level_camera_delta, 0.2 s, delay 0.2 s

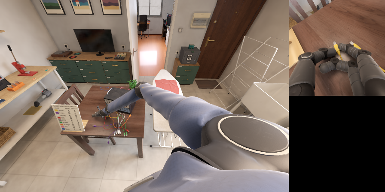R -551 972 716, -63 66 42, 69 23 69, 0, tips 0 -13 166, 15 12 175, -15 -25 119. Base. Camera 1732, 0 69 72, 100 0 0

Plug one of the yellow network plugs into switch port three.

R499502500500500500500t500508499i500488494m500500500
